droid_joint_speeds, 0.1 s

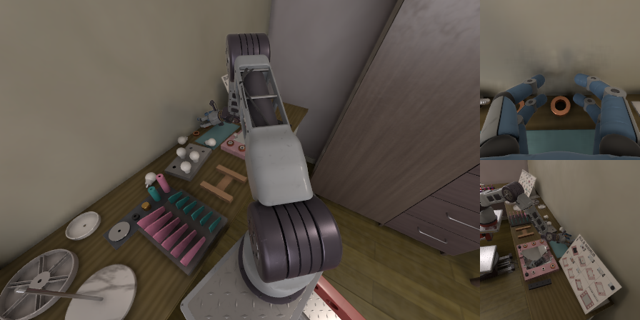R joints 36 60 87 112 46 -56, 1040 -320 52, 88 19 -44, 21 -98 0, 46, tips 18 -31 147, 18 31 146, -18 30 146, -18 -31 147. Torso joints 318. Base. Camera 296 132 571, 49 -50 -72, -71 -70 0

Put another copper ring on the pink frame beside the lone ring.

[0.00, 0.00, 0.00, 0.00, 0.00, 0.00, 0.64, 0.000, 0.000, 0.000, 0.000, 0.000, 0.000, 0.000, 0.000, 0.000, 0.000, 0.000, 0.000, 0.000, 0.000, 0.000, 0.00]
